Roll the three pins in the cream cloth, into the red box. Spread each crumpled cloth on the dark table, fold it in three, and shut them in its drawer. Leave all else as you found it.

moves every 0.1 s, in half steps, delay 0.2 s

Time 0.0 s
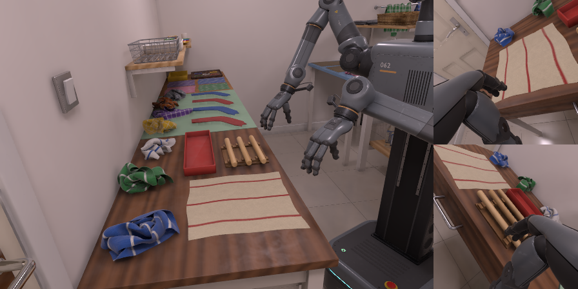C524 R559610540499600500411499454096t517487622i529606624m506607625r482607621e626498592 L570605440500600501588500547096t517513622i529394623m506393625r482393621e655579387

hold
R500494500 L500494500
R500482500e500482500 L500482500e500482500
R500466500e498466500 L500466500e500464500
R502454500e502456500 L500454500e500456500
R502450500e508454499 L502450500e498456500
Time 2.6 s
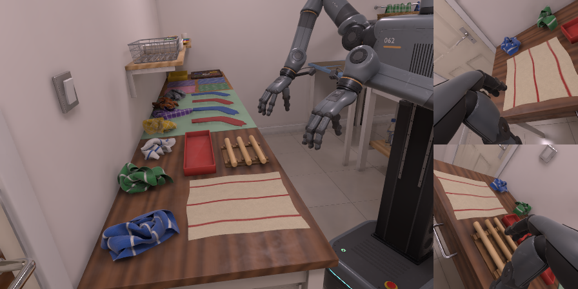C524 R555590528491599494417489445096t517487622i529606623m506607625r482607621e617484596 L571585440500600501588500547096t517513622i529394623m506393625r482393621e655559387

R477486422489494519500e450578525
R476482426491498519500e452588524
R475482436492502517500
R475482448494508513500
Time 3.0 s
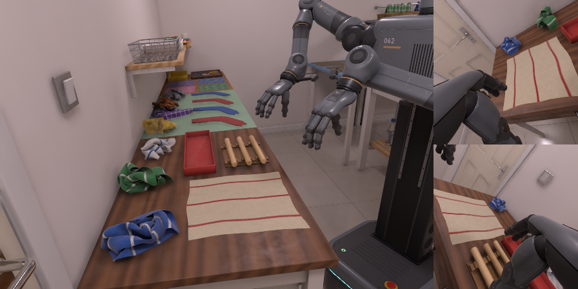C524 R549588509477596484424472441096t517487622i529606623m506607625r482607621e607498601 L570584440500600501588500547096t517513622i529394623m506393625r482393621e655559387

R477482460497510510500e474608513
R479486475499512504500e485612508
R481492493502516498500e494612503
R486496502507514495500e504608503
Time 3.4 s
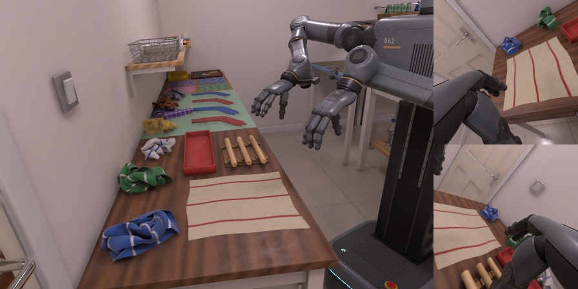C524 R544585498469594483424465446096t517487622i529606623m506607625r482607621e599520604 L570585440500600501588500547096t517513622i529394623m506393625r482393621e655559387

R492504513508512489500e513606496
R497512522508512485500e521602493
R502514527510510483500e524594487
R508518529511506481500e526584485
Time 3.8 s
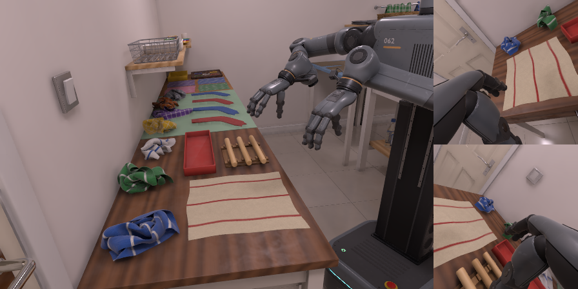C524 R541585500474596490416472453096t517487622i529606623m506607625r482607621e599543605 L571585440500600501588500547096t517513622i529394623m506393625r482393621e655559387

R512518530509502481500e529572484
R512518528507502481500e529562484
R515516524506500483500e525550483
R513516520506498485500e520540485
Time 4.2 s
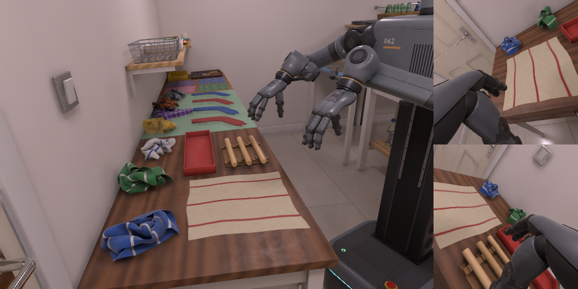C524 R543589507488599497412488454096t517487622i529606623m506607625r482607621e605562602 L571585440500600501588500547096t517513622i529394623m506393625r482393621e655559387

R512512516504498488500e518530488
R509508511501500492500e513518494
R505504507501500496500e507510495
hold
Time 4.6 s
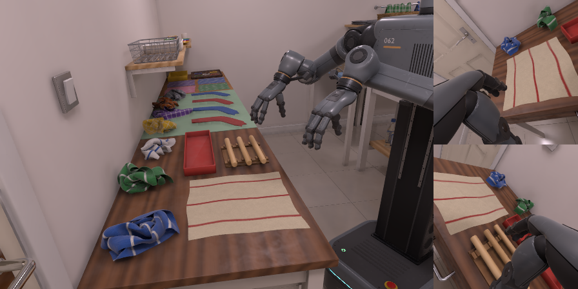C524 R546592510498600499412498453096t517487622i529606623m506607625r482607621e610571599 L571585440500600501588500547096t517513622i529394623m506393625r482393621e655559387

hold
L515502482
L529506464
L541506451
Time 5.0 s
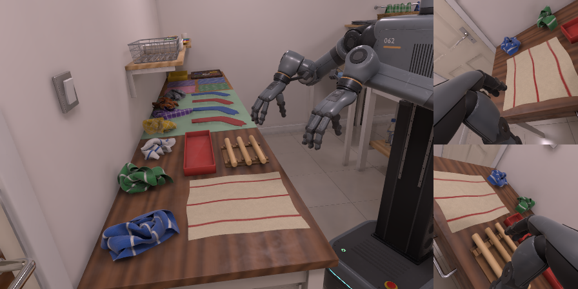C524 R547592511500600500412500453096t517487622i529606623m506607625r482607621e611573599 L571585440500600501588500547096t517513622i529394623m506393625r482393621e655559387

L546506446
L548510444
L551510440e585478471
L553510437e590468474
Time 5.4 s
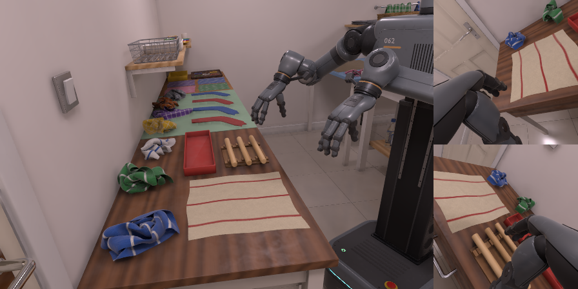C524 R547592511500600500412500453096t517487622i529606623m506607625r482607621e611572599 L580586429499600501588500547096t517513622i529394623m506393625r482393621e667559382

L556510433
L556510433
L554510435498500498500
L553512437
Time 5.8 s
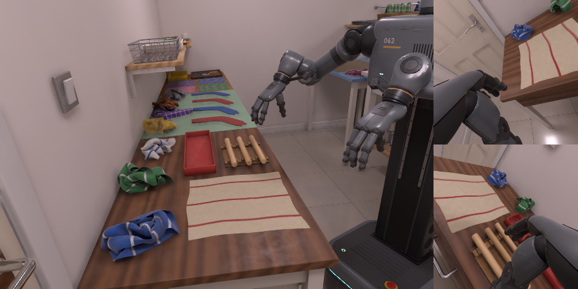C524 R547592511500600500412500453096t517487622i529606623m506607625r482607621e611572599 L591588415499600501588500547096t517513622i529394623m506393625r482393621e688553376

L551510438e587474512
L546508442e580502521
L546510444e574484520
L541510451e560462516
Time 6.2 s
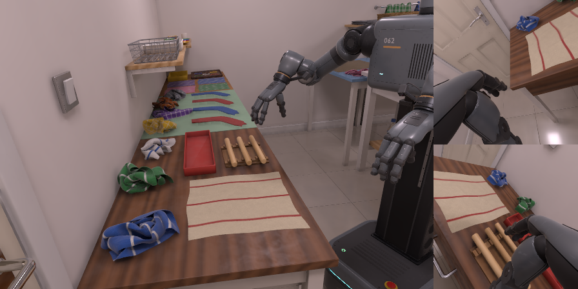C524 R547592511500600499412500453096t517487622i529606623m506607625r482607621e611572599 L602591401500600500588500547096t517513622i529394623m506393625r482393621e707544376

L534508460
L519504476
hold
hold
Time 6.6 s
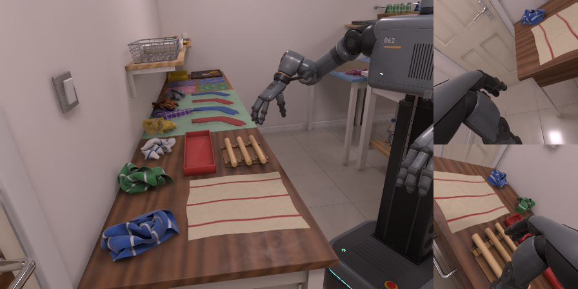C524 R547592511500600500412499453096t517487622i529606623m506607625r482607621e611572599 L611592391500600500588500547096t517513622i529394623m506393625r482393621e721538380

hold
B500500503
B500500514
B500500530
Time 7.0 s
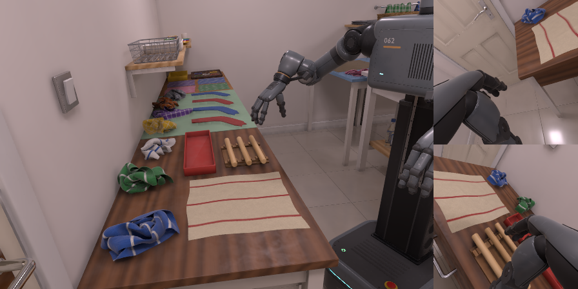C524 R547592511500600500412500453096t517487622i529606623m506607625r482607621e611572599 L611592391500600500588500547096t517513622i529394623m506393625r482393621e722537381

R500500498 L502500498e503548509 B500500546
R501498496 Le506550509 B500500557
R501498496 B500500566
L502500499e503508503 B500500571
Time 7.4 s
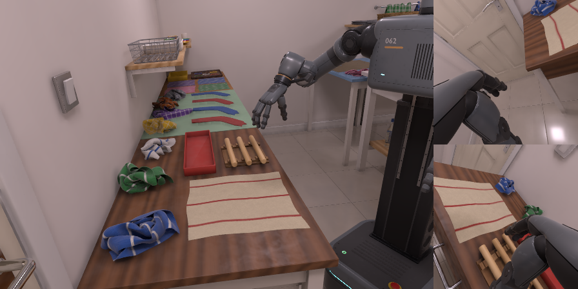C524 R547593498500600499417499445096t517487622i529606623m506607625r482607621e605572593 L622592385500600500583500556096t517513622i529394623m506393625r482393621e731541385

R500500500 Le501514504 B500500573
B500500571
B500500567
B500500559
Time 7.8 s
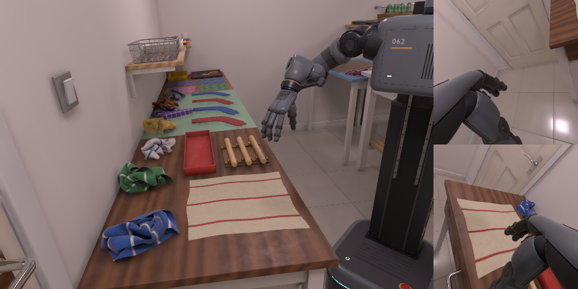C524 R551592470500600500430500429096t517487622i529606623m506607625r482607621e588572575 L649592375500600500570500572096t517513622i529394623m506393625r482393621e755545399

B500500547
Le499490497 B500500533
R498500503 L497498501 B500500519
L497498500e499484494 B503500505
